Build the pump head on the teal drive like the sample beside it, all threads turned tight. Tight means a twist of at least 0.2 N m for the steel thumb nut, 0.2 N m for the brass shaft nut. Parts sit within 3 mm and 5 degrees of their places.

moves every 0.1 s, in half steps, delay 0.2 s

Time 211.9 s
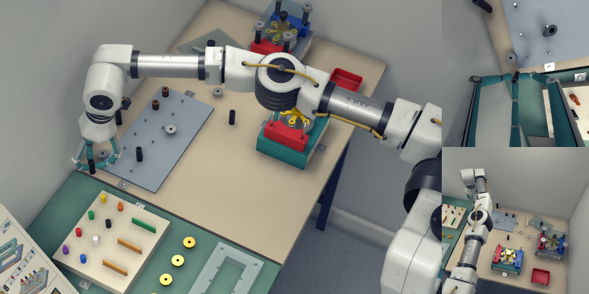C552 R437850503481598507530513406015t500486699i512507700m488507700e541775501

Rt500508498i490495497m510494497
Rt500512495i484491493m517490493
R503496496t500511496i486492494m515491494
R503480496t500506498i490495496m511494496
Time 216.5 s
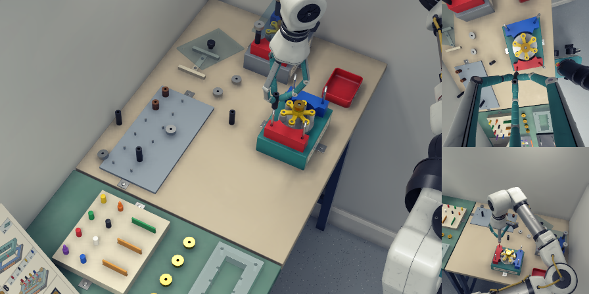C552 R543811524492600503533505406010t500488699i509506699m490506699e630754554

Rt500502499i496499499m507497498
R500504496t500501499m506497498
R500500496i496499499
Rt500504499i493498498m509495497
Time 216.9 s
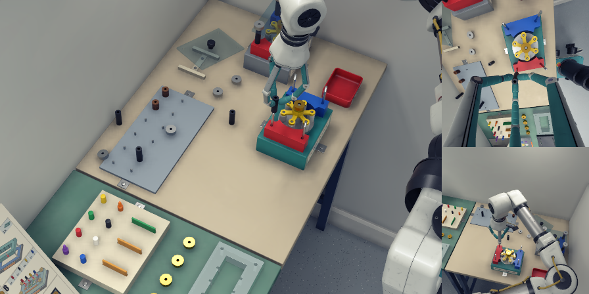C552 R543814524492600502533505406011t500488699i510506699m490506699e630755554

Rt500508498i488495496m513493495
Rt500511496i485493494m516491493
R501508497t500509497i487494495m514492494
R501526497t500506498i490496496m512494495
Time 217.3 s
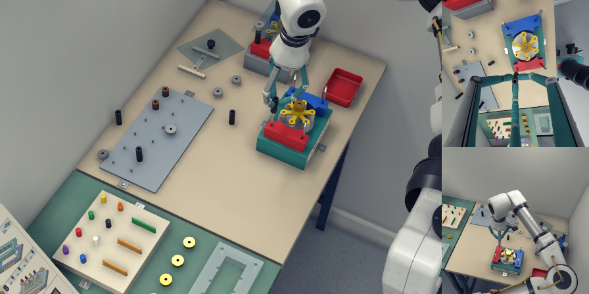C552 R543814524491600502533505406010t500488699i510506699m490506699e630756554

R501546497t500505499m511494496
R501560497t500504499i491497497
R501564497
R501554497i492498497m510495496
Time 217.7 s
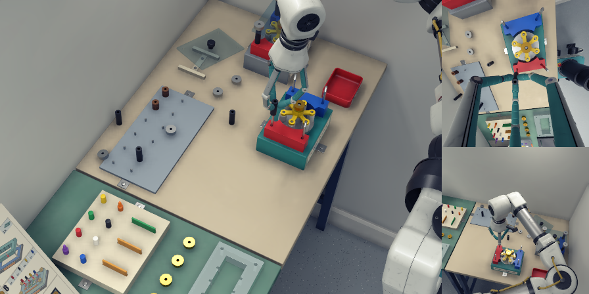C552 R543818524491600502533505406009t500489699i509506699m490506699e630757555

R501538497i493498498
Rt500504499i494498498m509496497
hold
Rt500503499m508496497
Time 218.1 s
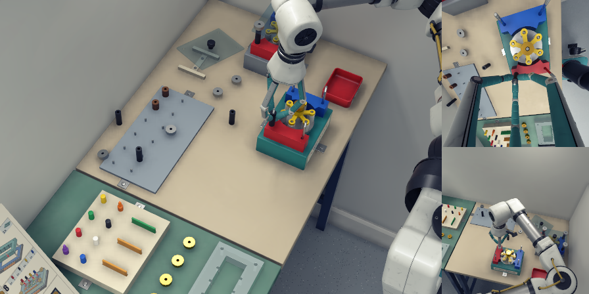C552 R543827524492600502533505406010t500488699i509506699m490506699e631761556

Ri494498498
hold
Ri495499498m506497498
Rt500501500i498500500m502499500
Rt500499500i501500500m499500500
Rt500498500i501501500m499501500
Rt500498500i502501500m499501500
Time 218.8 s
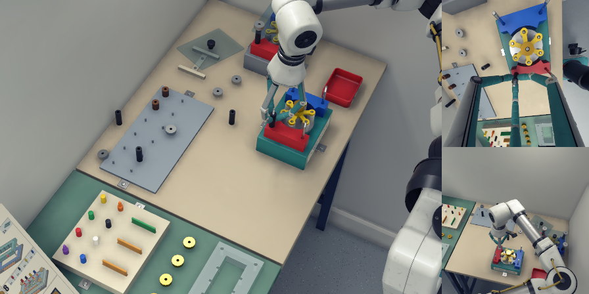C552 R543828524491600502533505406011t500488699i510506699m489506699e631761556

Rt500498500i502501500m498501500
Rt500497500i503502500m497502500
Rt500497500i503502500m497502500
Ri503502500
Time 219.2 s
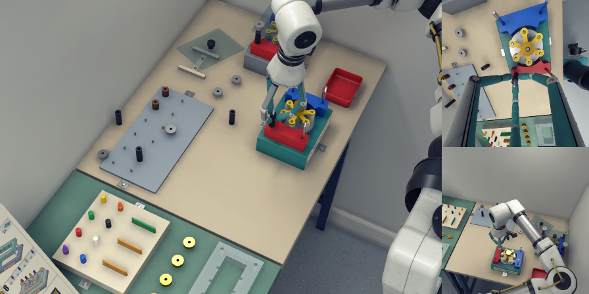C552 R543829524492600502533505406015t500486699i512507699m488507699e631761556

Rt500499500
R500494496m499500500
R500478496t500499500
R498456496e503484496
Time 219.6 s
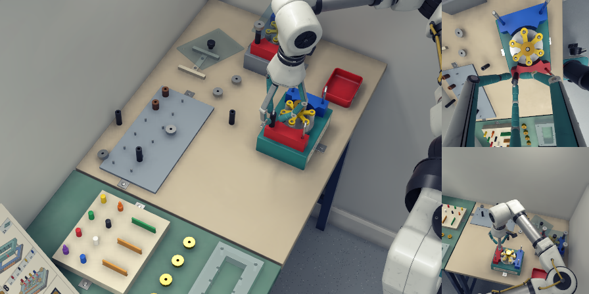C552 R543829524491600502533505406023t500483699i516509699m485509699e631761556

R493424499501502502500e501470493
R480402501
R440412507502506504500
R398442513503508505500
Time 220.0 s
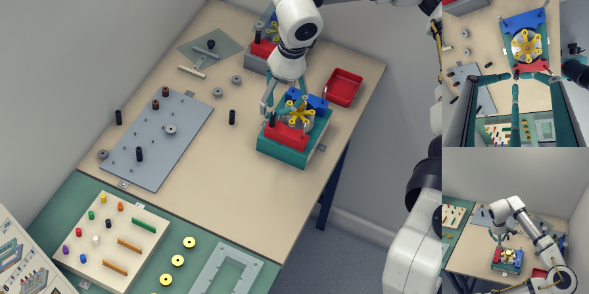C552 R542821524491600503532505406024t500482699i516509699m484509699e630759555

R364488518504512507500
R350522521505514509500e394490484
R348544522505514513500e395500481
R348552522506514515500
